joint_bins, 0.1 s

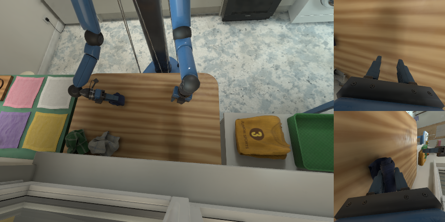R joints 20 13 66 51 -102 -22, 472 -179 192, -3 82 -57, -2 57 82, 30. L joints 9 11 93 18 -109 -12, 488 215 239, -5 -31 -95, 13 94 -31, 44. Torso joints 717. Base. Camera 812 276 1028, -31 -14 -94, -8 99 -12

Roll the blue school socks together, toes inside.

124 126 134 124 130 132 66 128 128 128 128 128 128 120 128 128 128 128
